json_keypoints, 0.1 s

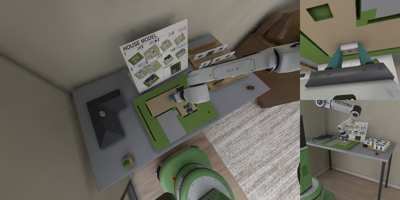R 647 -96 819, 44 -1 -90, 2 100 0, 49. Base. Head -29 69. Camera 491 168 1404, 32 -17 -93, -48 -88 0
{"arm": {"points": [594.3, -95.3, 927.2, 646.3, -130.5, 819.2, 647.3, -61.5, 819.3]}, "base": [0.0, 0.0, 0.000], "head": [-0.498, 1.199]}

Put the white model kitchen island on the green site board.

{"arm": {"points": [594.5, -95.3, 925.9, 646.2, -136.6, 817.9, 647.6, -55.6, 818.0]}, "base": [0.1, 0.2, 0.000], "head": [-0.499, 1.197]}
